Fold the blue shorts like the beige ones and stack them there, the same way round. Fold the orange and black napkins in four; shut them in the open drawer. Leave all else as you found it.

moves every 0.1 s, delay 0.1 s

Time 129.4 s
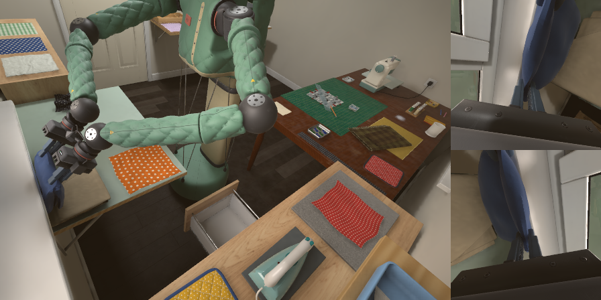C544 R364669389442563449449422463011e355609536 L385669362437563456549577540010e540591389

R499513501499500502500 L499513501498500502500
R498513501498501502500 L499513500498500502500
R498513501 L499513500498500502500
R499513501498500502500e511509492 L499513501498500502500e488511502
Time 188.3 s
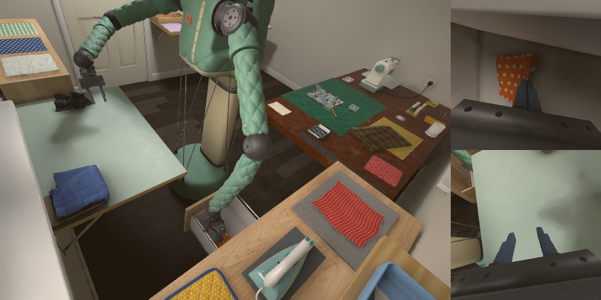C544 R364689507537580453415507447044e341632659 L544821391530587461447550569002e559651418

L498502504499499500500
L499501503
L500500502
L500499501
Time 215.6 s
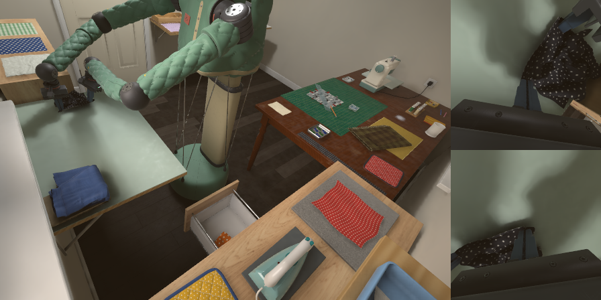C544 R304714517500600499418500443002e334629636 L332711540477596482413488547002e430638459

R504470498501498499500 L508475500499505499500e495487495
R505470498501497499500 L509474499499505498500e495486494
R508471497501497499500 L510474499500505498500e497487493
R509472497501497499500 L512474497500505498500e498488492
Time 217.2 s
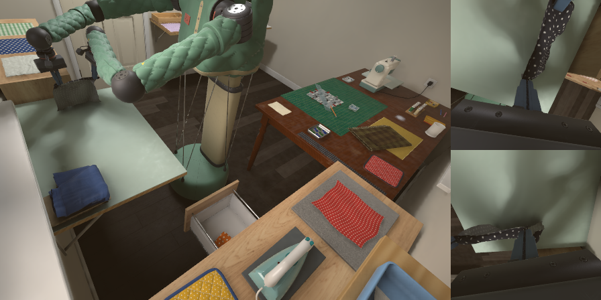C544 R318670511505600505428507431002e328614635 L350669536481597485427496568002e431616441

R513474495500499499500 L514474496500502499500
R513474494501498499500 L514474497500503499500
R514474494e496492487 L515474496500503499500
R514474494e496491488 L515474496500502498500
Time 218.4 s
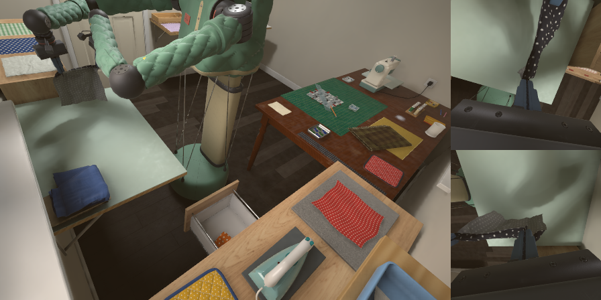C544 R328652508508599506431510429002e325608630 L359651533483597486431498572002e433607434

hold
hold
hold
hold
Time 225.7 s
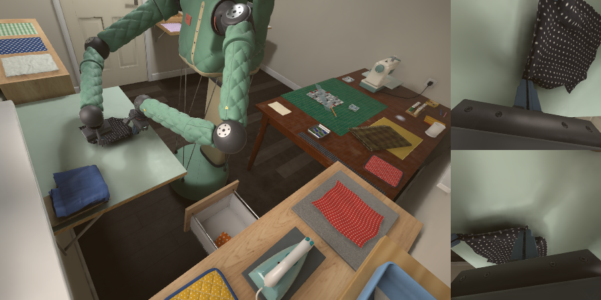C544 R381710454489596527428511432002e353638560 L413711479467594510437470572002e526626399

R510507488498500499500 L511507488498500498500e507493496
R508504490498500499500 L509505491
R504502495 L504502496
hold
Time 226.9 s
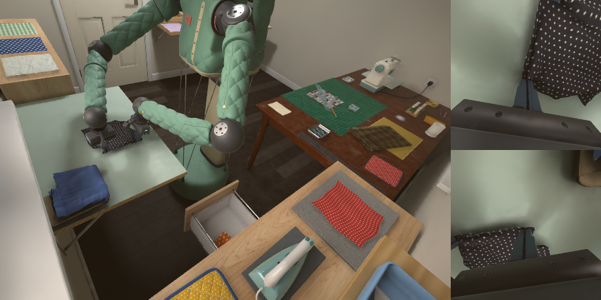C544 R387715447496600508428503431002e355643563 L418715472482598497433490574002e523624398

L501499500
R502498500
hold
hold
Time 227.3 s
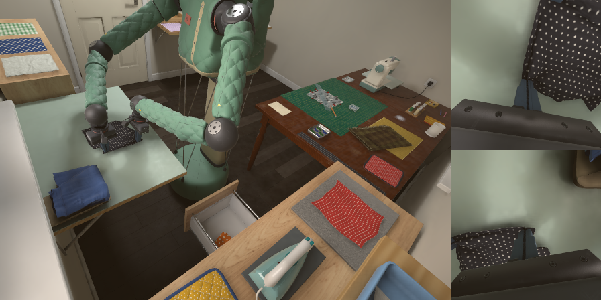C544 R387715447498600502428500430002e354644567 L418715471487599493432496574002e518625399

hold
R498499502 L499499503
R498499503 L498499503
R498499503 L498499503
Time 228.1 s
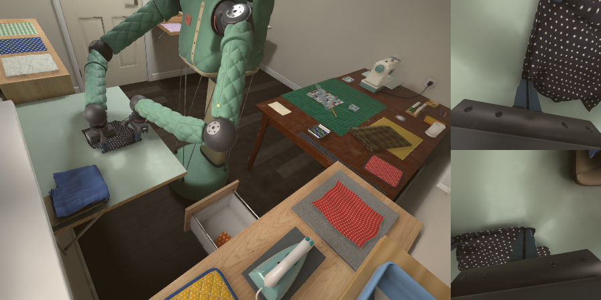C544 R386715448498600502428500430002e354644568 L417716472487599493432496574002e517625399

hold
R501500502 L500500501
hold
R500500501 L500500501
R500500501 L500500501
hold
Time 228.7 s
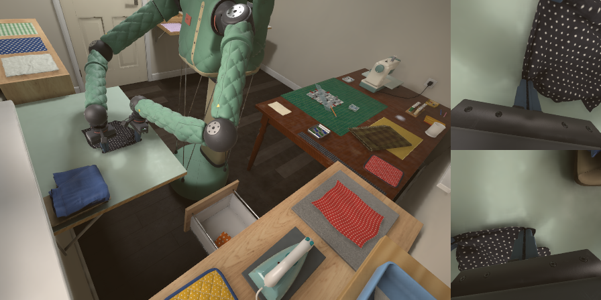C544 R386716448498600502428500430002e354644568 L417716472487599493432496574002e517625399

L500500501
R500500501
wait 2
R497500498500500500538 L502500499499500500524
R494500495 L504500498
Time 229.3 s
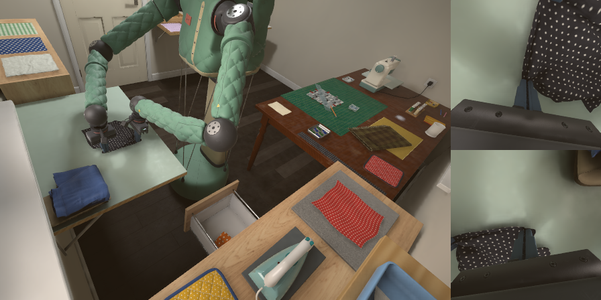C544 R386716448498600502428500430002e354644568 L417716472487599493432496574002e517626399

R492499493 L506500497
R492498494 L506500497
R495498497
hold
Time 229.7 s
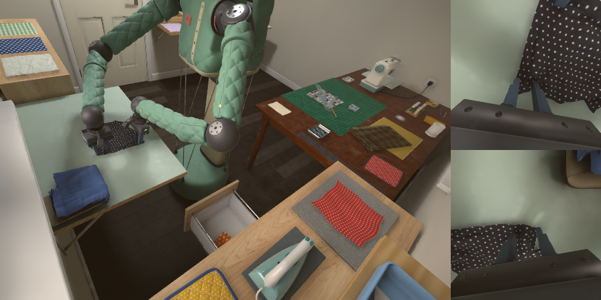C544 R383717445498600503428501430040e354644565 L419716470487599493432496574025e519625399

R500498501 L500500501
hold
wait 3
R501498500
hold
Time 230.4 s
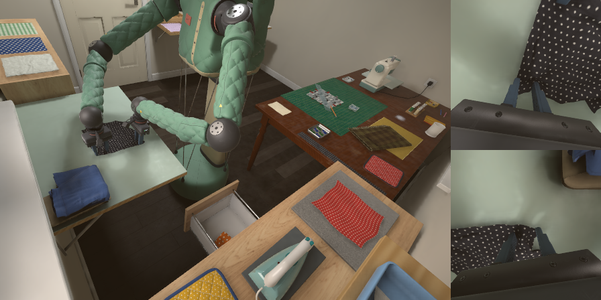C544 R383716445498600503428500430040e354644565 L419716470487599493432497574026e520625399

hold
hold
R500490501499499500500 L502492501
R500480501498497499500 L503483501501501501500
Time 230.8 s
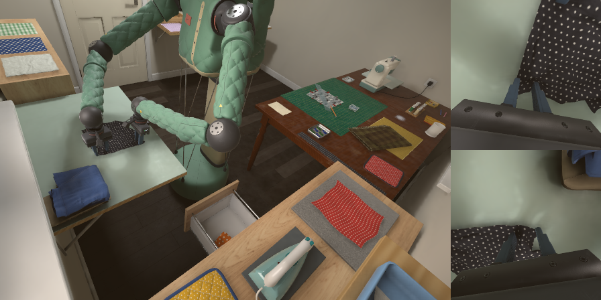C544 R383716444498600502428500430040e355644565 L419716470487599493432497574026e520625399

R499474501498495499500 L503475501
R499474501498494499500 L503474502e501487495
R499477501499490499500 L502477503
R498481502500487499500 L500481503500501499500
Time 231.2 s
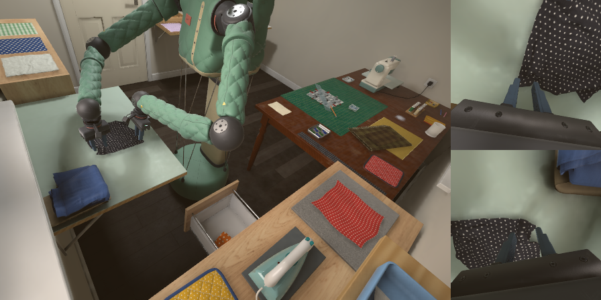C544 R383706444499600499434499425040e352640566 L421707470486599494433495574026e522621397

R497484502500485499500 L499485503
R496484503500485499500 L499485504500501499500
R495485504500485499500 L499484505499501499500
R495486504500485499500 L498485505499501499500
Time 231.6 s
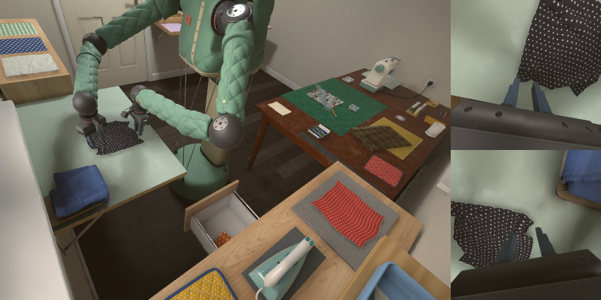C544 R381700445501600500451500413040e348636567 L420701471487599494434496575026e521618396

R494486505500485499500 L497486506500501499500
R494487506500485499500 L497487507500501499500
R493487507500485500500 L497488508500501499500
R492487507500485500500 L497489509500501499500
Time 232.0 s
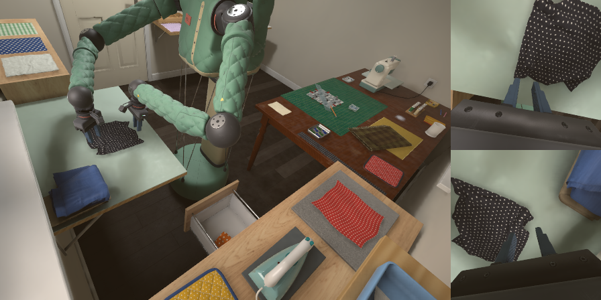C544 R379695446502600500472501404040e345631568 L419695473488599494435497576026e518617396

R491489508500485499500e493488501 L496489509500501499500e487496500
R490490508500485499500 L495489509
R489490509500485500500 L494490510500501499500
R490491510500485499500 L494492512
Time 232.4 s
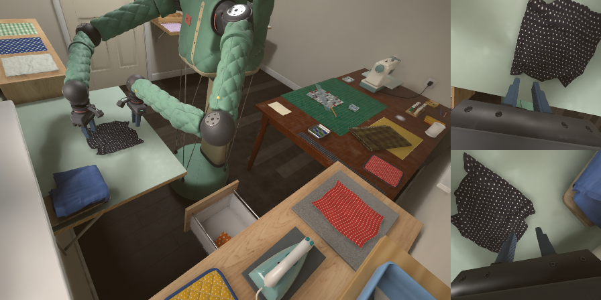C544 R374691449503600501493501400040e341626570 L417691476489599494436498577026e514615396

R489492511500485499500 L492492512500501499500
R488493511500485499500 L492493512
R488494511500485500500 L491494513500501499500
R486494512500485500500 L490495514
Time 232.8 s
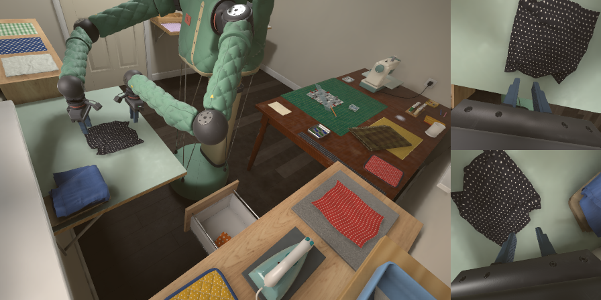C544 R370688453503600501515501401040e338622574 L414689481490599494437498578026e508616397

R486495513500485499500 L489495515499502500500
R486496513500485499500 L489496515e479501505
R489497511500488500500 L491497513500501499500
R492498508500492500500 L493498509
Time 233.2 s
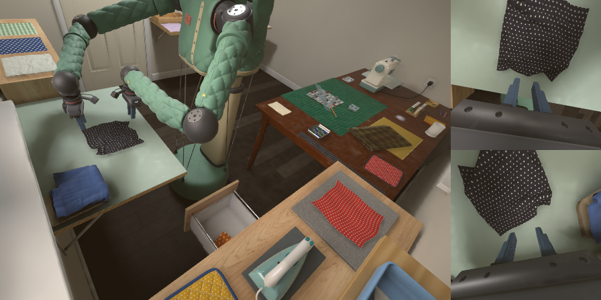C544 R364687457504600502536501407040e335619579 L409687486491599494438499579026e500617399

R496498505500496500500 L497499505
hold
R500498501
R500499501500500500500
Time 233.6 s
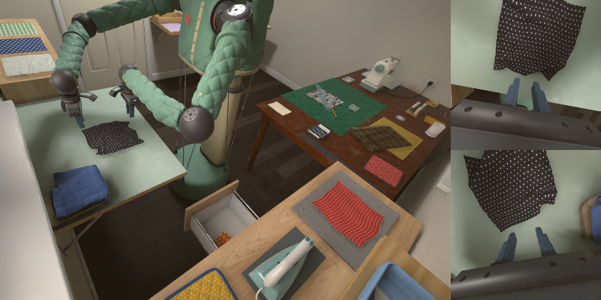C544 R362687459504600503541501409040e334618581 L408687488492600494439499579026e497618400

hold
L500499502
hold
R499498505500502500497 L501499498500502500497
R497498512500504500500 L504499491500506499500
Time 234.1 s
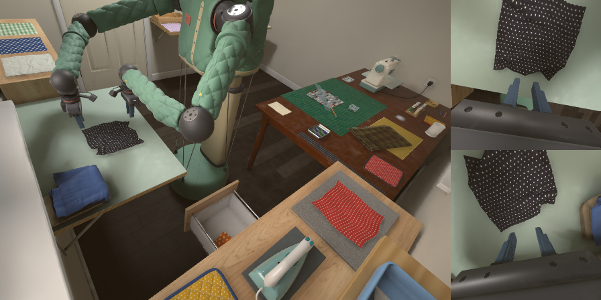C544 R362687459504600503541501409040e334618581 L408687488492600494439499579026e497618400

R495499519499507500500 L507499484500510499500
R493500525499510501497 L508499479500513499497
R493500528500511501500 L507500476500515498500
R494501528500512501497 L506500475500515498497
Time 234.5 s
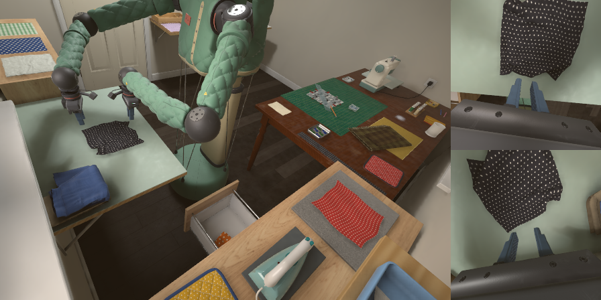C544 R359687465503600502532501405034e332619588 L410688481492600496449500586020e503614397

R495502528500512501500e497502522 L505501475500516498500e513484493
R497503526500512501497e497502520 L503502477500516498497
R498502525500512500500 L501502478500516498500
R500503523500512500497 L501503479500515498497
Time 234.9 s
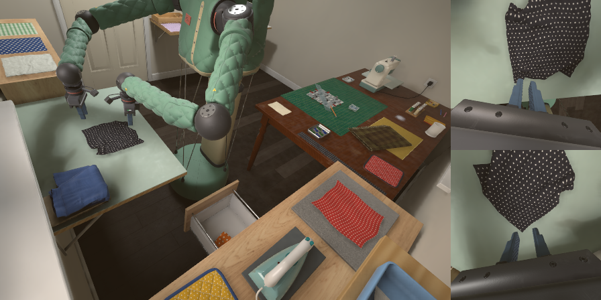C544 R357688476502600501515501401028e330619599 L412688471494600498470501596014e510608394

R501502521500512501500 L499502481500515498500
R504504519500511501497 L497503483500516498497
R505504517499511501500 L495503486500516498500
R506504515499512501497 L494503488500516498497
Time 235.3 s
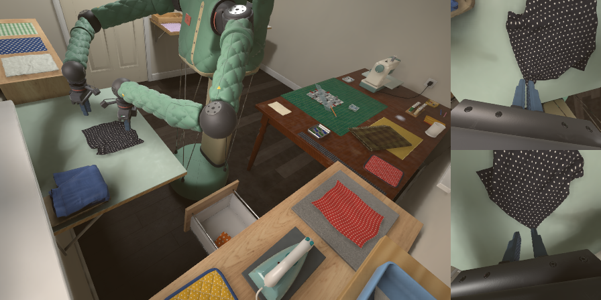C544 R358690485501600501498501400022e330621607 L412690462497600499493501600005e513604392

R509504512500512500500 L492504490500515498500e488495501
R513504509500512500497 L490504491500514498500
R518504510500512500500 L484504491500513499500
R525505512500512500497 L479505491500512500500
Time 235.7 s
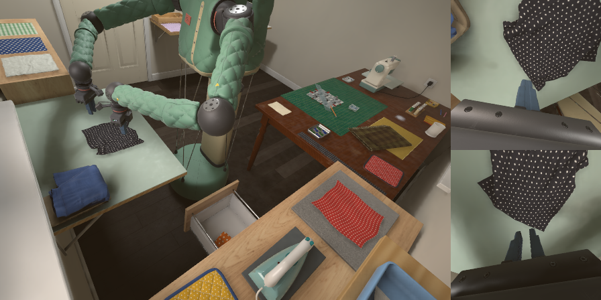C544 R361692490500600500481500402016e331624612 L408692457500600500515500599000e511602392

R532506515500512500500 L473505489499512500500
R537507516500512500497 L469506487499512500500
R539508517500512500500 L467507487500512500500e470501507
R540509518500512500497 L467509486500512500500
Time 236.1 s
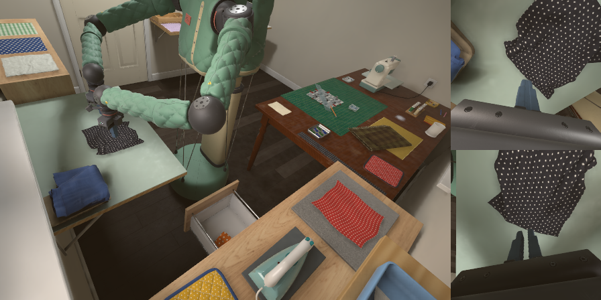C544 R373695495500600500464500407010e333630615 L398695452500600500532500595000e503602393

R537510516500512500500 L469509487500512501500
R535512515500513500497 L472511488500513501500
R528513512500512500500 L478512490499512500500
R519513509500512500500 L485514495499512500500
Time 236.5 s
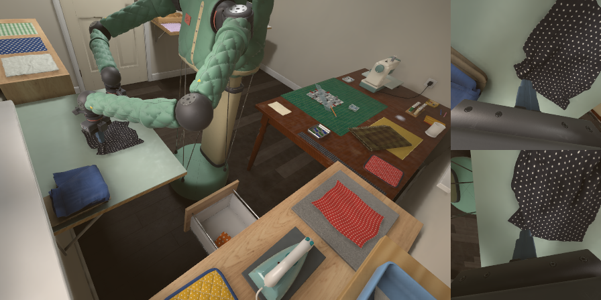C544 R389700502500600499448500415000e338638617 L384700446500600500549500587000e493603396

R511518505500509500500e507512499 L492518497500509501500
R505524503500505500500e506510498 L497523499500505501500e489512507
R502526501 L500525500
R501522500 L500522501
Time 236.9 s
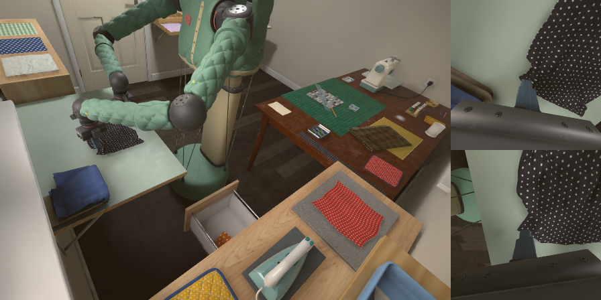C544 R394708504500600500437500422000e341643618 L380708444500600500560500580000e489606398

R500515501 L501515501
L501506501
R501500501
hold
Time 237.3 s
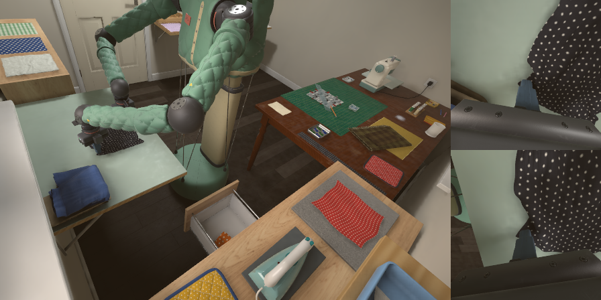C544 R394715504500600500437500422000e342646618 L380715444500600500560500580000e488610400

hold
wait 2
L501498500
hold
hold
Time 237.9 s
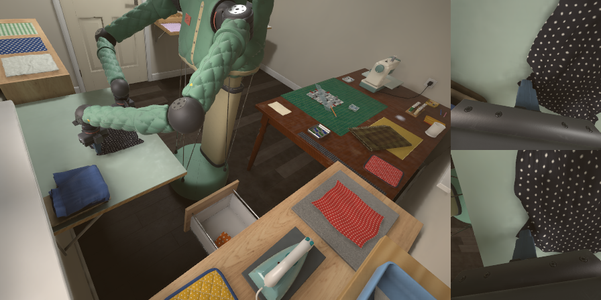C544 R394715504500600500437500422000e342646618 L380715444500600500560500580000e488610399

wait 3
R500500501 L501500501
hold
R501501501 L500500501
L500500501
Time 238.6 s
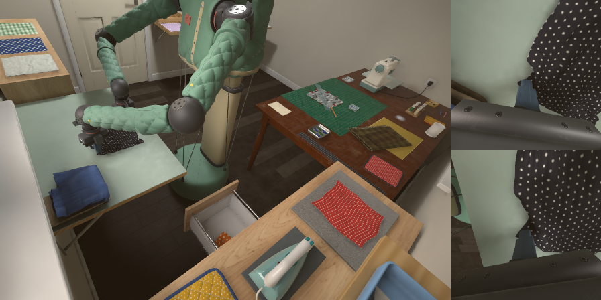C544 R394715504500600500437500422000e342646618 L380715444500600500560500580000e488610399

R501500501
R500500501 L501500501
L501500501
R500500501 L501500501
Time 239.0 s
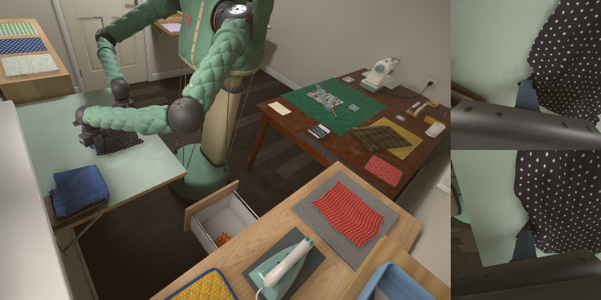C544 R394716504500600499437500422000e343646618 L380716443500600500560500580000e488610400

L501500501
R501500501
hold
hold
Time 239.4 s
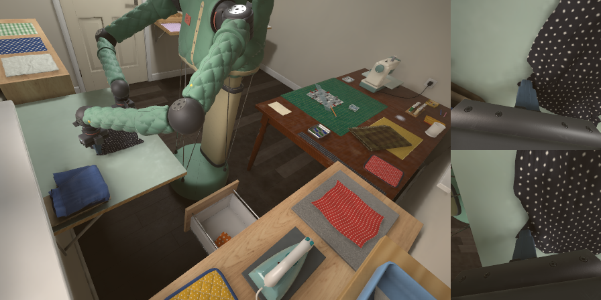C544 R394716504500600499437500422000e343646618 L380716444500600500560500580000e488611400

hold
R500499502 L500499499
R498499504 L501499496
R497500507 L502500494
R497500508 L502500493
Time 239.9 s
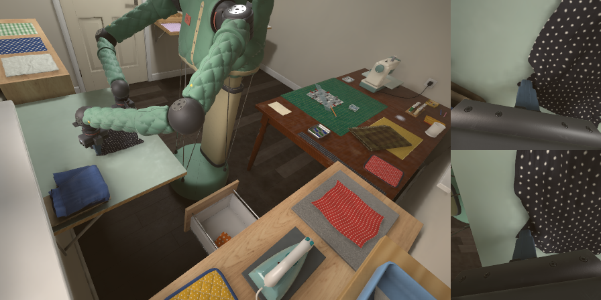C544 R394717505500600500437500422000e343646619 L380717443500600500560500580000e488611400

R498500508 L502500493
R497501508 L502500493
R497500508 L502500493
R497500507 L502500493
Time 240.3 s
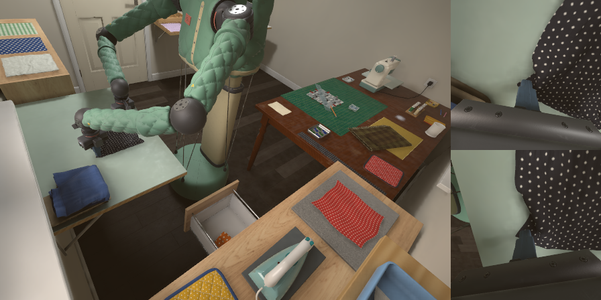C544 R392717507500600499437499422000e342645622 L381717440500600500560500580000e489610399

R497500507 L502500492
R497500508 L502500492
R497500509 L502500492
R497500508 L502500493
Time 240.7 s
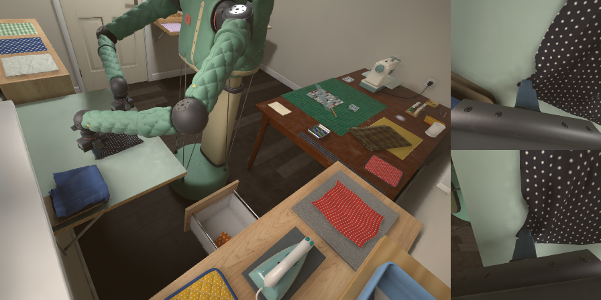C544 R391717510500600499437499422000e342644625 L381717436500600500560500580000e491610399

R497500507 L501500494
L501499497
hold
hold
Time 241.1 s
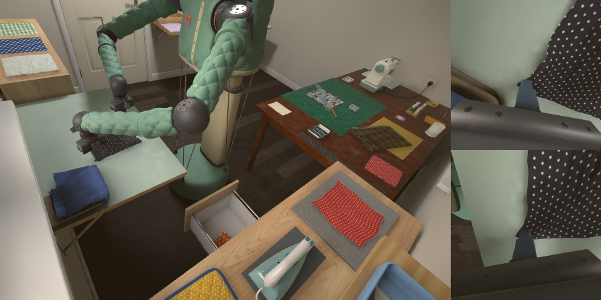C544 R389717512500600499437499422000e341644628 L381717434500600500560500580000e492610398

hold
R501493501 L501491501
R500484500501500500500 L501483501
R499477499501501500500 L502476502500501500500
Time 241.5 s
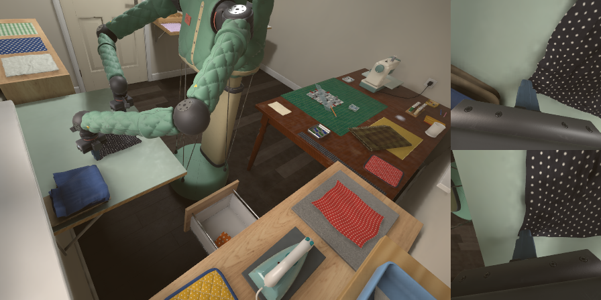C544 R389715513500600500437500422000e341643628 L382715434500600500560500580000e492610398

R498475498500502500500 L504475504500503499500
R496475495500504500500 L506474507500505500500
R493477493500506500500 L509477510500506500500
R489479489500507500500 L512479513500507500500e501490497
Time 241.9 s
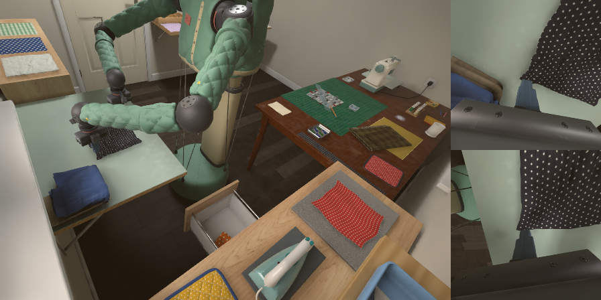C544 R388706511500600500434500425000e339640627 L383705436500600500564500577000e494605396

R485480485500506500500 L514480516500508500500
R483482482500506500500 L517482519500508500500
R480483479500506500500 L520484523500508499500
R477486476500507500500 L523485527500507499500
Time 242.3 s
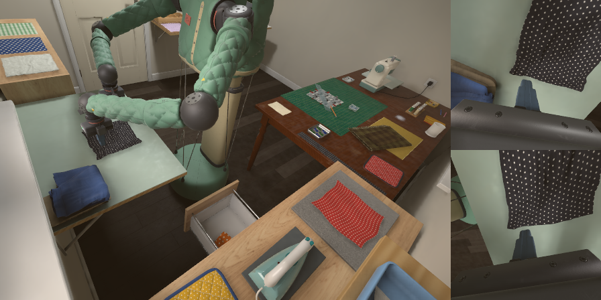C544 R381698504500600500427500431000e338638623 L389698443500600500572500570000e498601394

R475489474500506500500 L524488528500507500500e504495498
R479492477500505500500 L521492525500506500500e502498499
R484495483500504500500 L516495519500504500500e501501500
R491497492 L510498512
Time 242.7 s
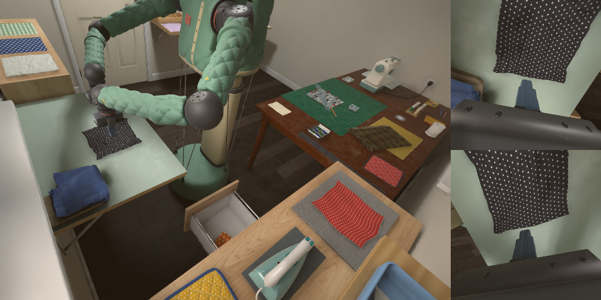C544 R372694494501600501422501438000e337636615 L398694453500600500578500563000e501598393

L504498505500501500500
R500499501
hold
R501501501500500500538 L500501501500500500538
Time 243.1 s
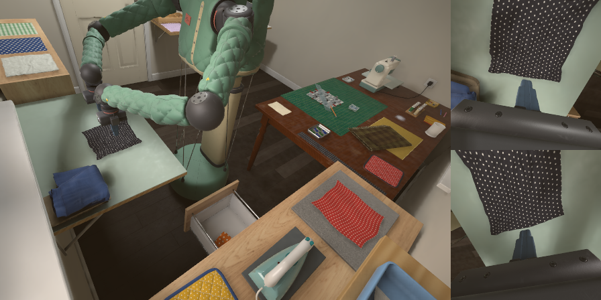C544 R370694492501600501421501439000e336636613 L400694455500600500579500562000e502599393

R501512503 L499512501
R500525504499501501500 L499525501500501500500
R499533505499502501500 L499532501500502500500
R499534505e506511502 L499534501500502500500
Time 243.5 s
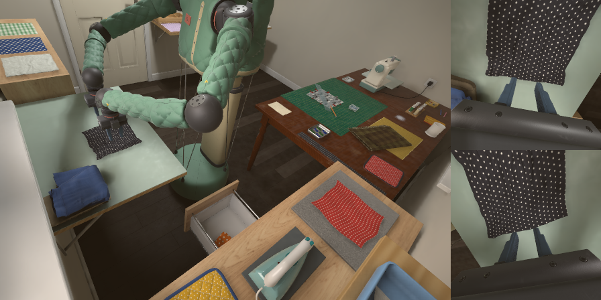C544 R370701493500600500421500439038e338638614 L399701455500600500579500561038e501601393

R500532505500502500500 L499532500500502500500
R499529505 L500531501500502500500e489515507
R501518504499501500500 L500518501
hold
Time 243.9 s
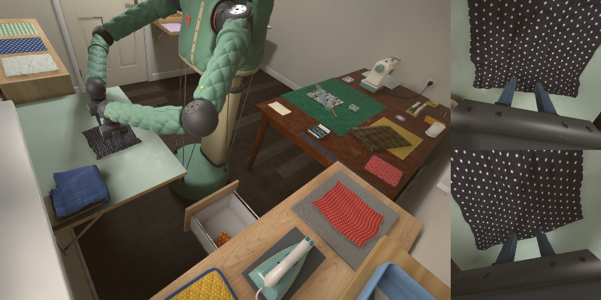C544 R370714494500600500419500441038e340642616 L399715455500600500581500559038e499608396

hold
hold
hold
R500500500 L500500500
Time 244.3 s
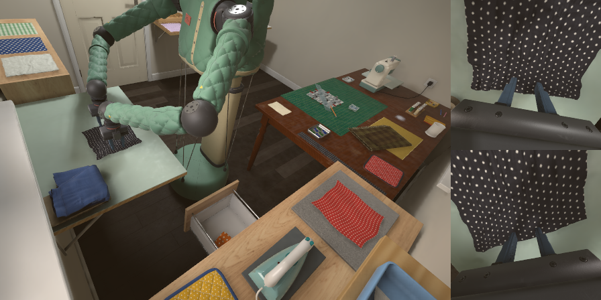C544 R370715495500600500419500441038e341643617 L399715455500600500581500559038e498609396

R500502500 L500502501
R500502501 L501502501
R501502502 L501502501
R501502501 L501502501
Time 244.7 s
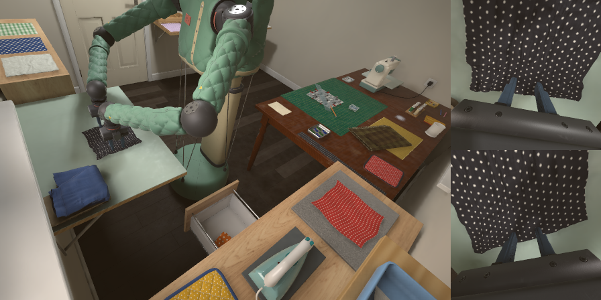C544 R370716494500600500419500441038e341643617 L399716454500600500581500559038e498609396

R501502501 L501502501
R500502501 L501502501
L501502501
hold
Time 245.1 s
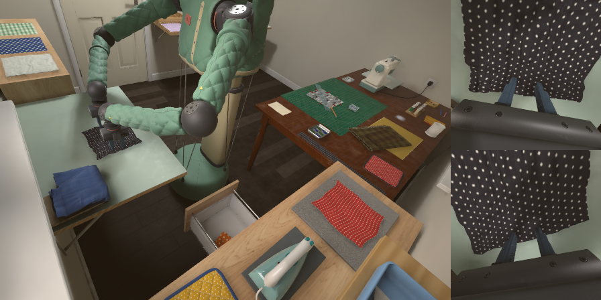C544 R370717494500600499419500441038e341644617 L399717455500600500581500559038e498610396

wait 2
R500502501500500501497 L501502501500500500497
hold
L501501501
R500502501500500500497 L501501501500500500497
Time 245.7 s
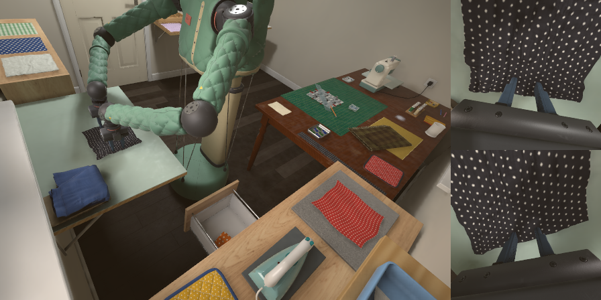C544 R370717494500600500419500441035e341644616 L399717455500600500581500559035e498610397

hold
R501501501499500500497 L501501501500500500497
hold
R501502502500500500497 L501502501500500500497
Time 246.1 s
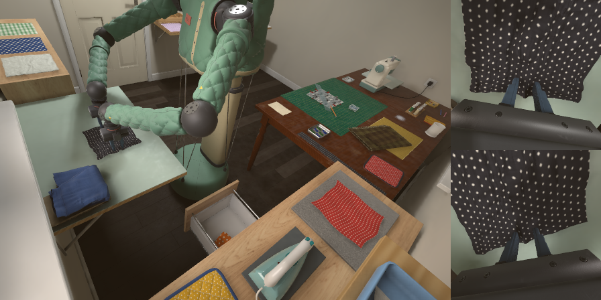C544 R370717494500600500419500441030e341644616 L399717455500600500581500559030e498610397

L501501501
R500502501500500500497 L501501501500500500497
hold
R500501502500500500497 L501501501500500500497
